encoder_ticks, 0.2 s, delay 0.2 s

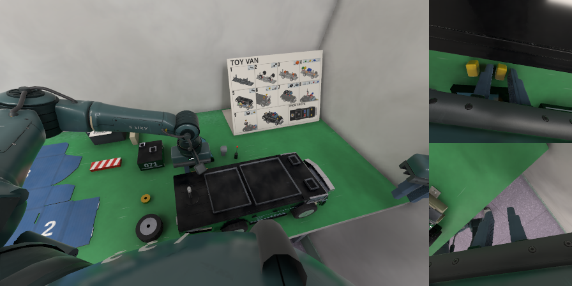R joints 96 71 -103 103 -91 82 31, 434 -381 114, 1 -1 -100, 0 -100 1, 23. L joints 79 45 -100 109 -104 75 92, 412 179 21, 0 0 -100, -44 90 0, 26. Torso joints 382. Base. Head 16 46. Camera 107 22 511, 67 19 -72, 27 -96 0
3139,2860,871,3219,1017,2976,2405,23,2945,2564,906,3288,866,2905,3100,26,382,0,0,2048,2225,2568

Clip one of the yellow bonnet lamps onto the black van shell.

3139,2860,871,3219,1017,2976,2405,23,2945,2564,906,3289,866,2905,3100,1,382,0,0,2048,2224,2568
